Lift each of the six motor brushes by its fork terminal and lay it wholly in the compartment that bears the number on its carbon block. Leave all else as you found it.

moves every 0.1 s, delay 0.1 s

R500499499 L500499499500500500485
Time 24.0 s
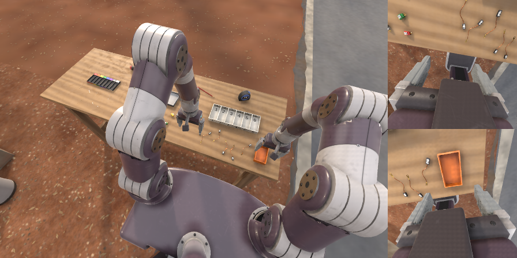C560 R588682324500600500594500466094e577563296 L496668351500600501593500465094e484548321

R507499496 L503505499500501500500
R519499491 L508515499500504500460
R534500486 L514526499500506500471
R546500481 L519536499500508500473
R550499479 L521540499500509500500
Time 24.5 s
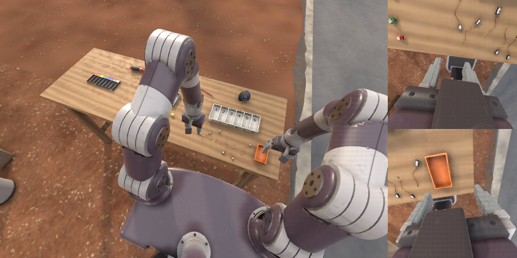C560 R599682320499600500594501466094e583563294 L501676351500600500591500458036e489553325

R549499480 L520538499500509500491
R541499483 L516531499500508499500
R529499487 L511522499501506499500
R516499492 L506511499
L501504499
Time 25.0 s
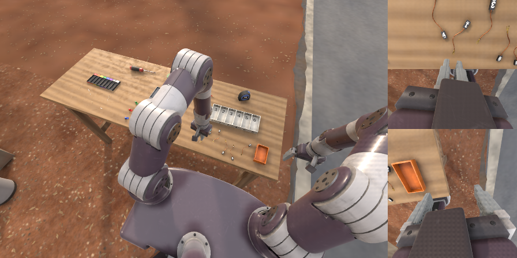C560 R619682312499600500594501466094e596565287 L510693351499600500584500446015e499569333

hold
L499499500
R500499499
R500499499
hold
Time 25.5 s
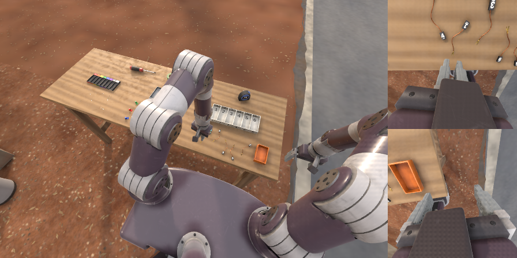C560 R621682312500600500594500466094e597565287 L510694351500600500584500446015e499570333

R499498499 L499499499
L498499499
hold
hold
L500501500
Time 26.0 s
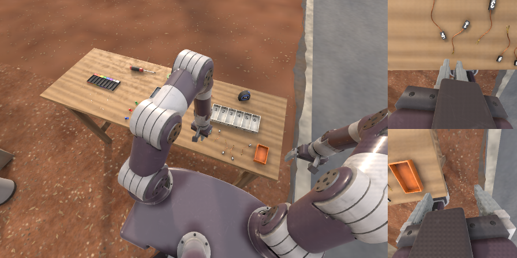C560 R621682312500600500594500466094e597565287 L510694351500600500584500446015e499570333

L500511500500502500500
L499523499500503500500
L499528499500503500500
L499526500500503500500
L499518499
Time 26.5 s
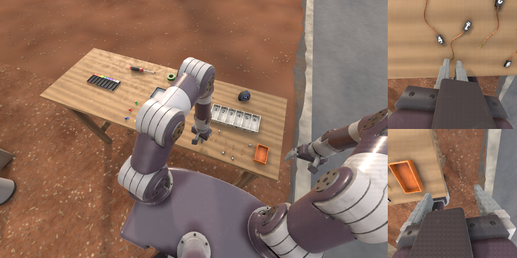C560 R621682312500600500594500466094e597565286 L510704351499600500582500443015e501577336

L499509499
L500506499
L500505499
L499503499
R499499500
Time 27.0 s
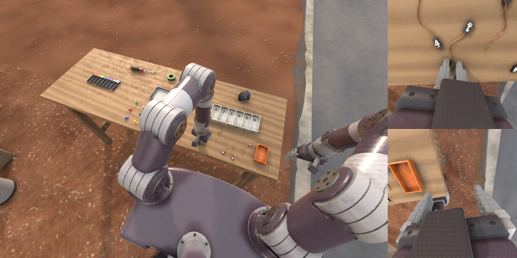C560 R621682312500600500594500466094e597565287 L510708351500600500582500442015e503583338

hold
hold
L499501499
L499500499500501500497
hold
L499500499500500500497
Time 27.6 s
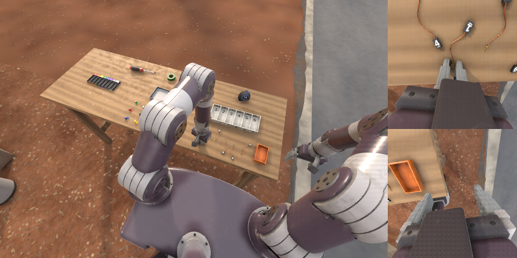C560 R621682312500600500594500466094e597565287 L510708351500600500581500442012e502583338

hold
L499501500500500500497
hold
hold
hold
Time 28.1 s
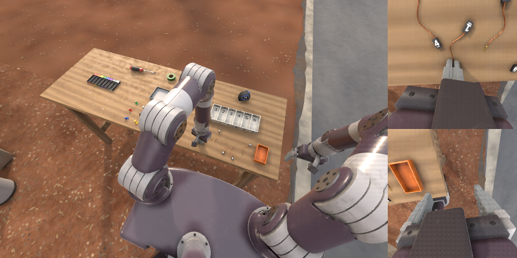C560 R620682312500600500594500466094e597565287 L510708351500600500581500442003e502583338

L501488502500499500497
L504475505500497500500
L511465512500495500500
L518459518500493500500
L524457522500492500500
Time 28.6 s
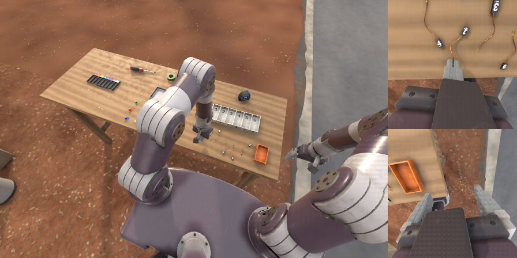C560 R621682312500600500594500466094e597565286 L514697355500600500584500446002e502572334

L524459524500492500507
L520463528500492500500
L514468533500492500500
L512481540500493499500
L512493545500494499500
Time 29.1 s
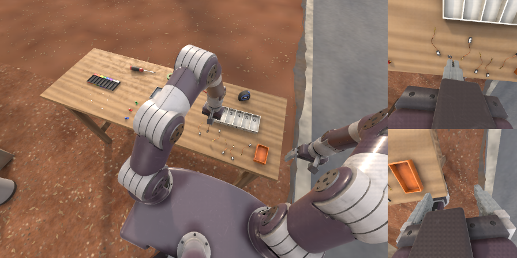C560 R620682312500600500594500466094e596565287 L523678368500600500591500458002e501566332

L510499542501495500500
L508500535501496500500
L506500524501497499500
L503500515501498499500
L501499507
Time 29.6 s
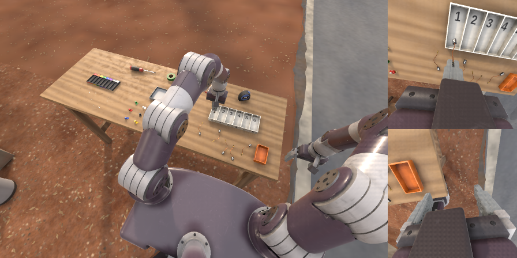C560 R620682312500600500594500466094e596565286 L529677388500600500594500466002e502577340

L500499502501499500500
hold
hold
hold
hold
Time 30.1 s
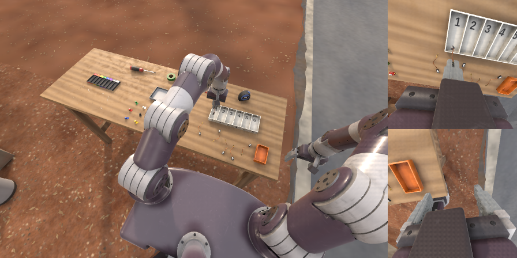C560 R620682312500600500594500466094e596565286 L529677390500600501595500468002e502578341

hold
hold
hold
hold
hold
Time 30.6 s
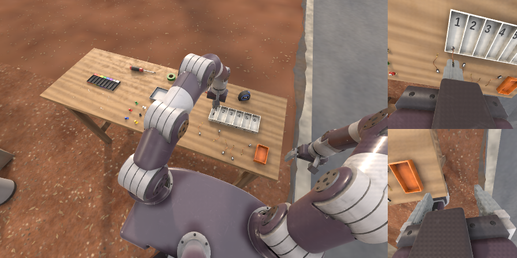C560 R620682312500600500594500466094e596565286 L529677390500600501595500468002e502578341

hold
hold
hold
hold
hold
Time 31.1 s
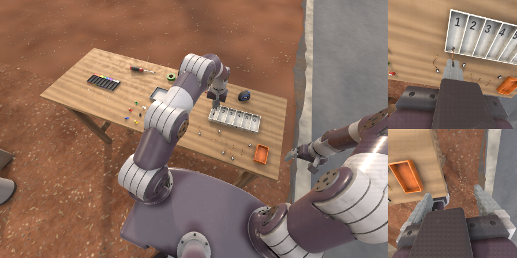C560 R620682312500600500594500466094e596565286 L529677390500600501595500468002e502578341

L499511499
L499522499499501500500
L500525501
L500521503
L503514511503500499500
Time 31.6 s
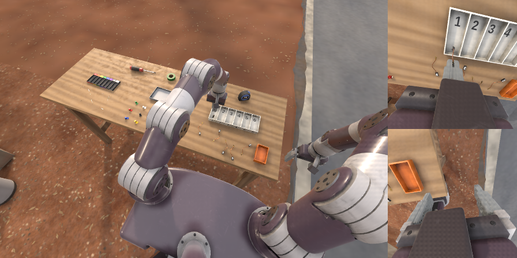C560 R620682312500600500594500466094e596565286 L529685390500600499594500467002e503584343

L506508519505500498500
L507509523506500498500
L508512525506500498500
L507516523506500498500
L506519520507500497500
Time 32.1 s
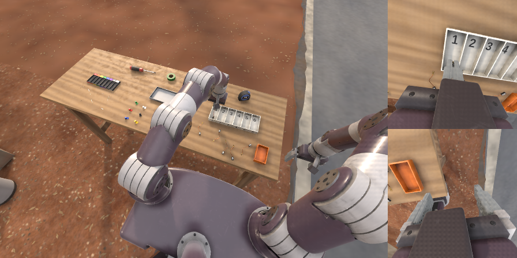C560 R620682312500600500594500466094e596565286 L533692400502600506594500467002e504595346

L504521514507500497500
L502523510506500498500
L501521505
L500518502502500499500
L499510500
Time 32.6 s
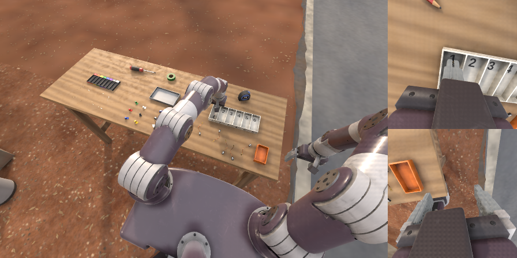C560 R620682312500600500594500466094e596565286 L535704407505599515594500467002e505609348

hold
L499500499
hold
hold
L499500499500500500510
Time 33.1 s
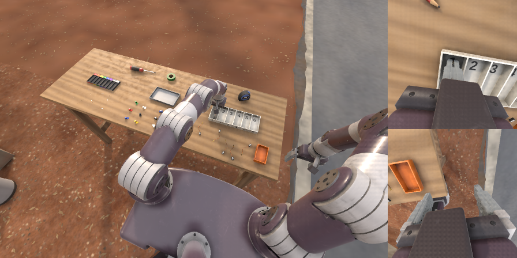C560 R620682312500600500594500466094e596565286 L536706408506598516594500467002e505611348

hold
hold
hold
L498498499
L499488499
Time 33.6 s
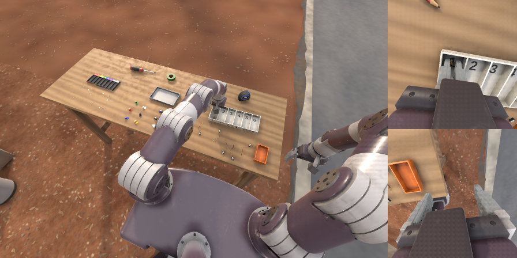C560 R620682312500600500594500466094e596565286 L536706408506598516594500467012e505611348

L498476498499500500500
L491467491496500501500
L482466482494501502500
L473479472493501503500
L466493464493501503503
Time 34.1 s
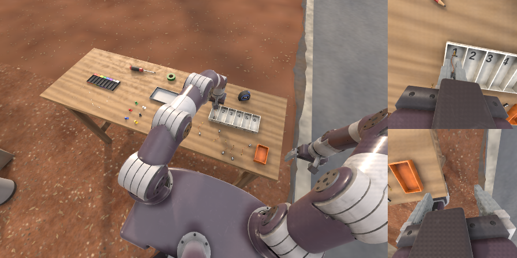C560 R620682312500600500594500466094e596565286 L531693403504599511594500466012e502593346

L463499462493501502500
L465500465494500502500
L473500472495500502500
L483500481496501502500
L491500490
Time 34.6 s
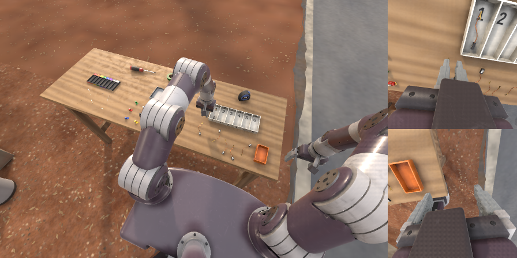C560 R621682312500600500594500466094e597565286 L515693387501600502594500465015e496583344

hold
hold
hold
L499513499500501500500
L499527498500503500500
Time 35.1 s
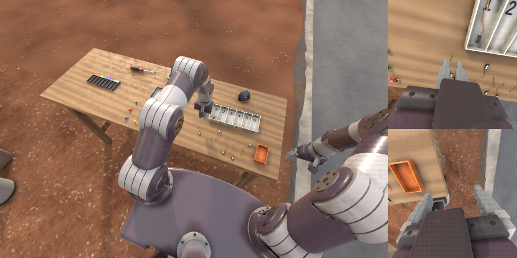C560 R620682312500600500594500466094e596565286 L513693384500600500594500465015e496582344

L499531499500503500500
L499527499500503500500
L498518499
L499511499
L499505499
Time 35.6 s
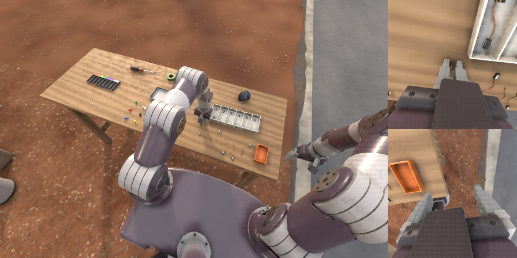C560 R620682312500600500594500466094e596565286 L513708384499600499592500460015e497594347

hold
L499501499500500500497
hold
L499501499500500500497
L499501499500500500497
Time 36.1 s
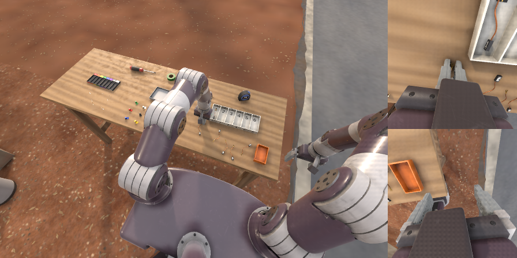C560 R620682312500600500594500466094e597565287 L513708385500600500592500460012e497594348

hold
L498501499500500500497
hold
hold
L499501499
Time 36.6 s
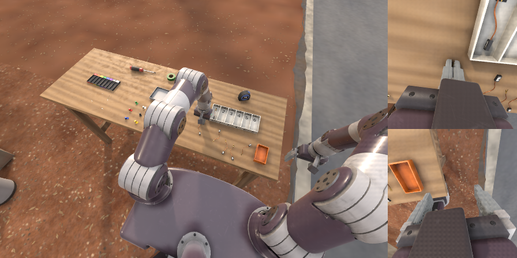C560 R620682312500600500594500466094e596565287 L513708384500600500592500460005e497594347

hold
hold
L498490496500500500500
L498477492501500499500
L497465484503499498500
L495459474504499498500
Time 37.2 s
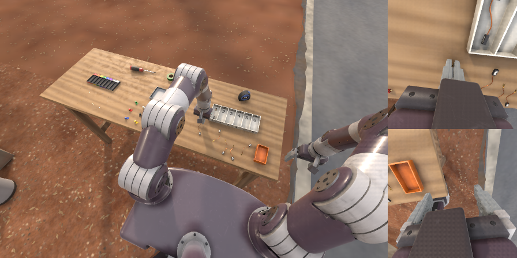C560 R620682311500600500594500466094e596565286 L513702382501600502592500460005e496589345

L493459468504499499500
L494461466504499499500
L502462479505499498500
L514463495505498498500
L529476510505498498500
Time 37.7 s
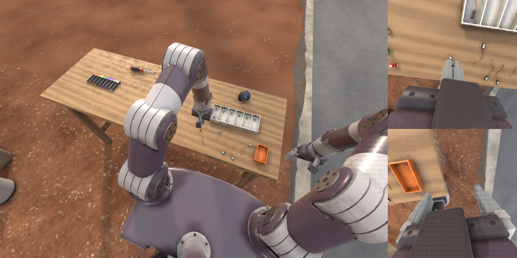C560 R621682312500600500594500466094e597565287 L514679370505599513593501463005e494562331

L541491520505499498500
L546499524505499497500
L546500524505499497500
L546499525506499497500
L547499525506499497500
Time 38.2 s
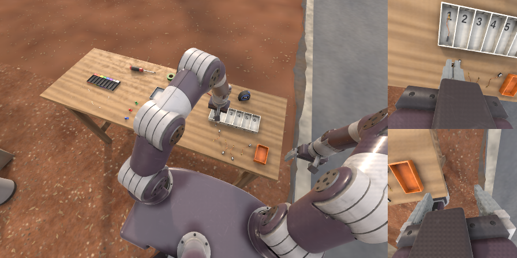C560 R620682312500600500594500466094e596565286 L537677382507597522594501465005e505570331

L546499524506499497500
L546499524506499497500
L545499524506499497500
L542499523506499497500
L535499519505500498500
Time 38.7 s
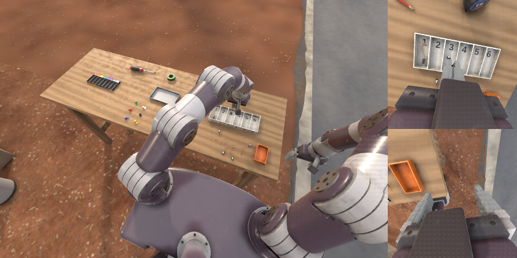C560 R620682312500600500594500466094e596565286 L562677395510595531595500467005e516585333

L529499515504500498500
L520499511503500498500
L512499507503500498500
L505499503
hold
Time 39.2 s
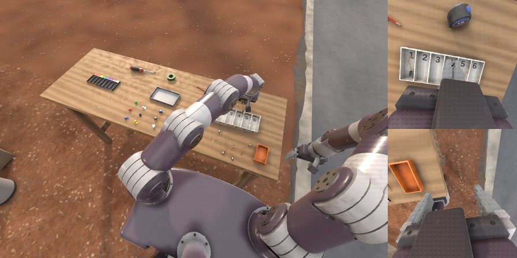C560 R620682312500600500594500466094e596565286 L572677400512593535595500467005e521595334

L499499500500500500500
hold
hold
L498499499
hold
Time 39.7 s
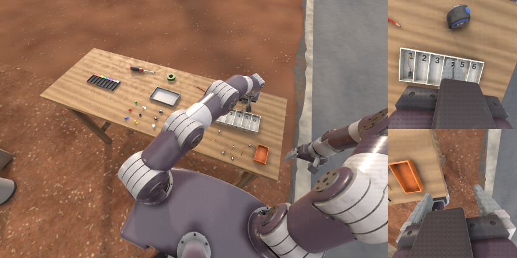C560 R620682312500600500594500466094e596565286 L572677400512593535595500468005e521595334

hold
hold
L499499499
hold
L499505499
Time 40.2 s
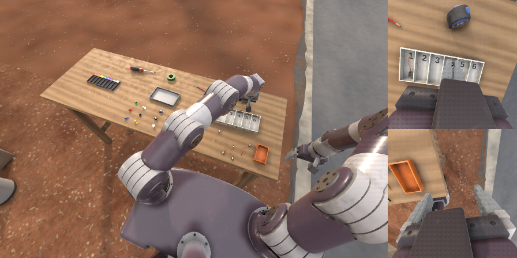C560 R620682312500600500594500466094e596565286 L572677400512593535595500468005e521595334

L498516499499500500500
L498523498498500500500
L498522498
L496517492499500501500
L493510482496500502500
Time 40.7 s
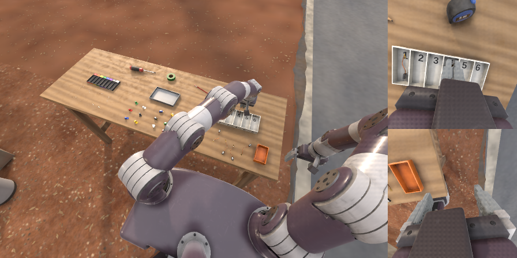C560 R620682312500600500594500466094e596565286 L571688399511594533595500468005e521603334

L490507476494500502500
L489509474493500502500
L490514475492500502500
L491517478492500503500
L492521481492500503500
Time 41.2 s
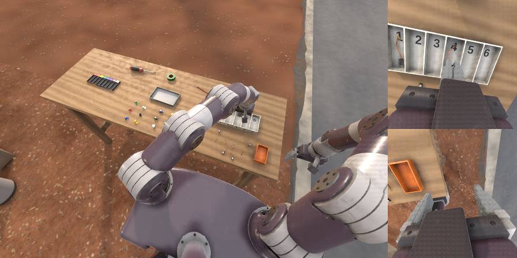C560 R620682312500600500594500466094e596565286 L567695386507598521595500468005e522600333

L494523486493500502500
L496523491495500501500
L497520496
L498514498499500500500
L499506499
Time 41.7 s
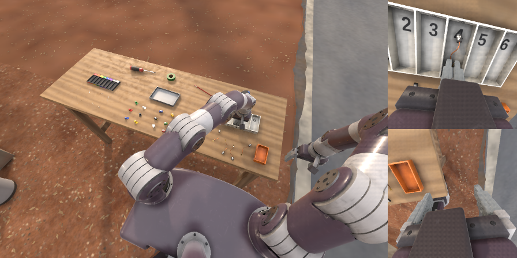C560 R620682312500600500594500466094e596565286 L565706382504599513595500468005e522609334

hold
hold
hold
hold
hold
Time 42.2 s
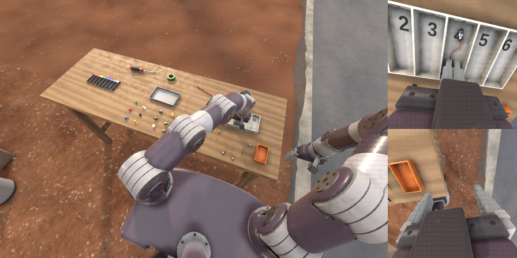C560 R620682312500600500594500466094e596565286 L566706382504599513595500468005e522611334

L498499499501500500510
L498499499501500500507
L499499499500500500500
L499490500
L499479499499501500500
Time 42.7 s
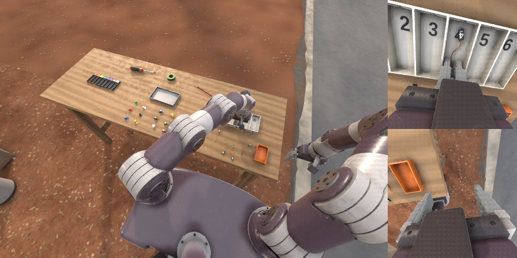C560 R620682312500600500594500466094e596565286 L565706382504599513595500467012e522610334

L499469493498504500500
L499465485497508501500
L499474471497509502500
L498488457497508502500
L498497450497508502500
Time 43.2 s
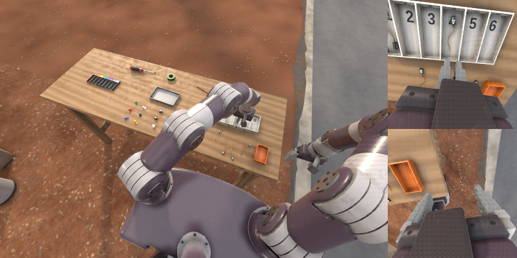C560 R620682312500600500594500466094e596565286 L566692370504600509590500456012e523592329

L499500448496508502500
L498501447496508502500
L498500449496509502503
L498500451496508502500
L498500454497507502500
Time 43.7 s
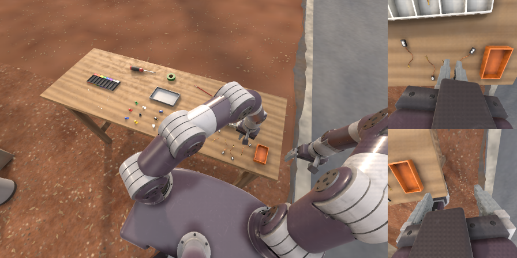C560 R620682312500600500594500466094e596565287 L566693344502600503582500443015e527583317

L498500464497506502500
Re499501500 L499500475498504501500e507495491
L499500487499502500500
L499500495499501500500
hold
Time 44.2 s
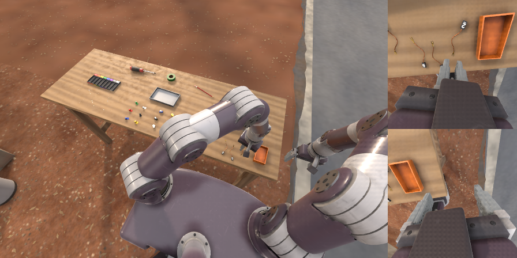C560 R620683312500600500594500466094e596566287 L566694332500600500578500438015e529581313

hold
L499513499500501500500
L499527499500503500500
L499530499500504500500
L499527499500503499500
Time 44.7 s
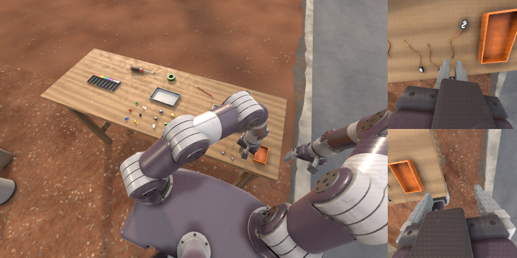C560 R620683312500600500594500466094e596566287 L566703332499600500576500435015e531588314

L500519499
L499511499
L499505499
hold
L499501500500500500497
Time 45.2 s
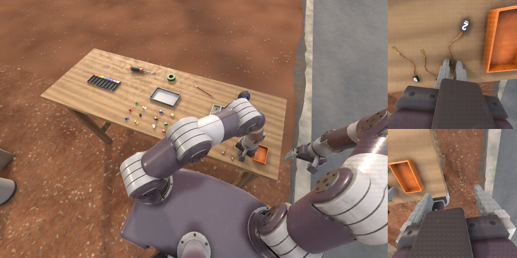C560 R620683312500600500594500466094e596566287 L566709332500600500575500434015e533593314

hold
L499501500500500500497
hold
L499501500500500500497
hold
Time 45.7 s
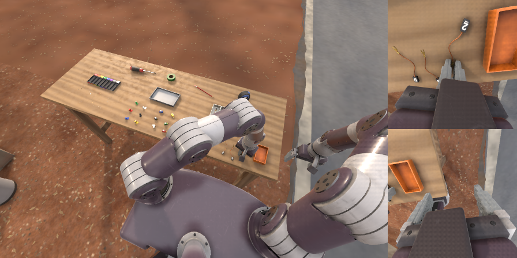C560 R620683312500600500594500466094e596566287 L566709332500600500575500434005e533593314

L498501499500500500497
hold
L499501499
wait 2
L501490501500500500507
L504478504500498500500
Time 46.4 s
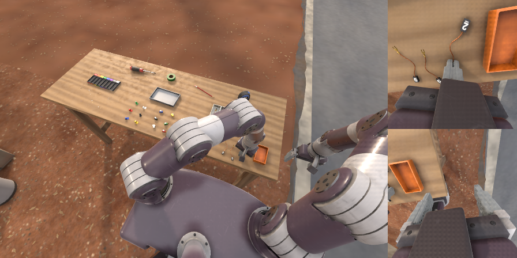C560 R620683312500600500594500466094e596566287 L566709332500600500575500434002e532592314

L511467510500496500500
L516461515500494500500
L522461520500494500500
L524463524500494501500
L514461523500493501500
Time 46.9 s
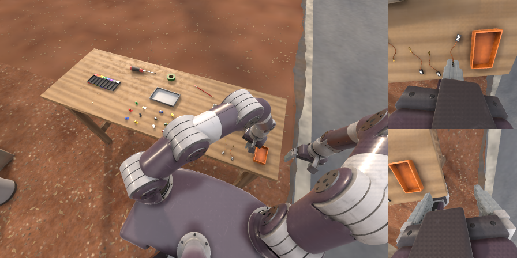C560 R620683312500600500594500466094e596566287 L575690340500600500581500441002e531585316

L499462521500492500500
L482474527500493499500
L470490534500494500500
L465499537500494500500
L464500538500494501500
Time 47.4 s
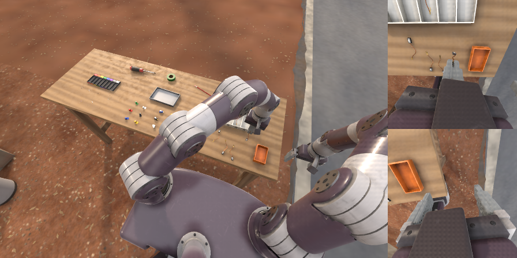C560 R620683312500600500594500466094e596566287 L570677354500600500587499451002e525579321

L464499538501494501500
L465499537501494500500
L466499535501494500500
L468500533500494500500
L473500528500495500500
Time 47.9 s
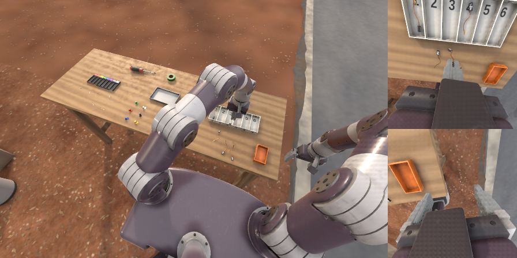C560 R620683312500600500594500466094e596566286 L552677374500600500592500461002e514579332

L478500523501496500500
L485499516
L490499509500498501500
L494499504
hold
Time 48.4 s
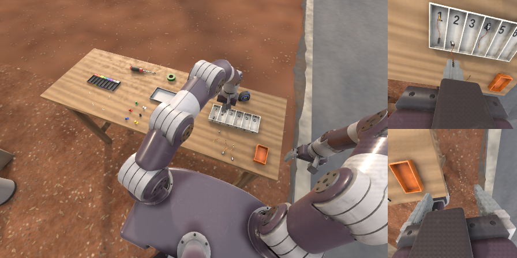C560 R620683312500600500594500466094e596566286 L541678385500600499595500467002e509581338

hold
hold
hold
hold
hold
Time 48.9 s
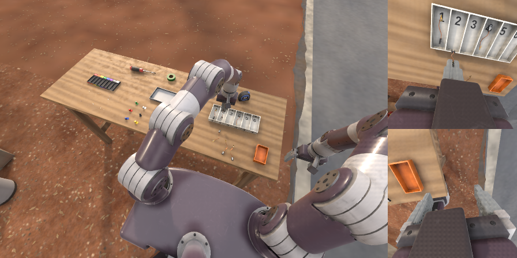C560 R620683312500600500594500466094e596566286 L541678386499600500595500468002e508581339

hold
L499510499
L499522499
L500525501
L501521504501500499500
